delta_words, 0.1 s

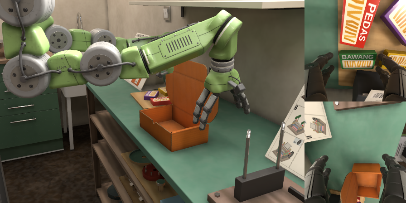R 195 319 804, 9 97 21, -92 16 -36, 126, tips 18 -74 147, 18 74 146, -18 74 147, -18 -74 146. L 117 427 1352, 19 98 9, -43 0 90, 110, tips 19 63 147, 18 -62 147, -18 -63 147, -18 63 147. Base. Camera 470, 0 32 95, 100 1 0

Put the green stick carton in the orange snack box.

R right 0 tipaway 0t500501500i500500500m500501500r500500500 L down 1 tipaway 0 open 1t500500500i500500500m500500500r500500500 B500500500
